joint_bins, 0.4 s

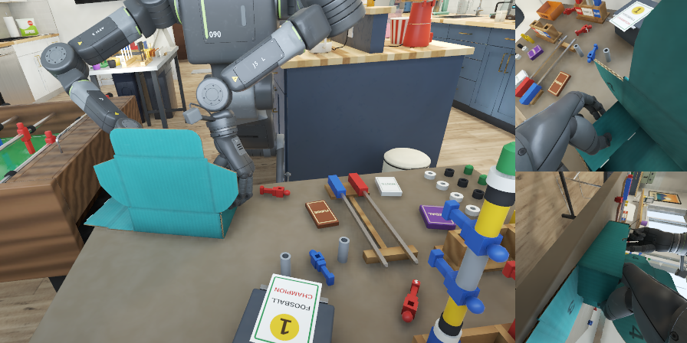R joints 54 52 -99 101 -47 -21 44, 489 -159 41, 86 -5 -51, 6 100 1, 0, tips 12 44 120, 24 56 124, 4 55 123, -10 43 56, -22 41 51. L joints 90 13 -120 87 71 -68 159, 492 38 71, 9 -42 -90, -31 -87 37, 34, tips 15 -24 124, 23 -75 125, 6 -72 124, -10 -40 63, -21 -39 56. Torso joints 330. Base. Camera 1056 201 450, -87 -12 -48, -11 99 -5

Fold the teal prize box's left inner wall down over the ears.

126 128 130 127 125 130 130 0 128 128 128 128 128 128 128 128 128 128 128 128 128 128 128 104 103 145 99 103 68 136 43 128 126 127 128 130 128 128 130 129 128 127 127 128 128 127 128 128 128 128
